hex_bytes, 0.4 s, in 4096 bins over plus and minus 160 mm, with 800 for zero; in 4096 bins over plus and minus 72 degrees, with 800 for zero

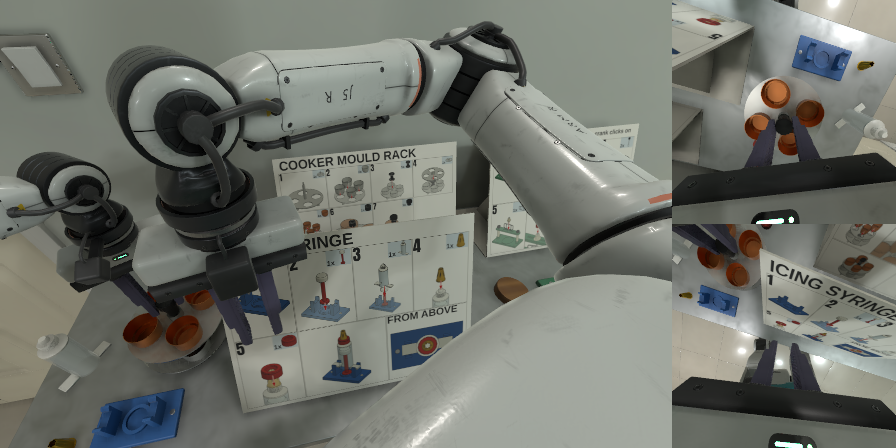R -93 322 156, 2 100 -5, 93 0 37, 25. L -307 438 257, 0 100 1, -82 0 -58, 30. Base. Camera 1360, 0 69 72, 100 0 0

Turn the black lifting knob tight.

800800800800800800CD58008007B3800807800A60800800800
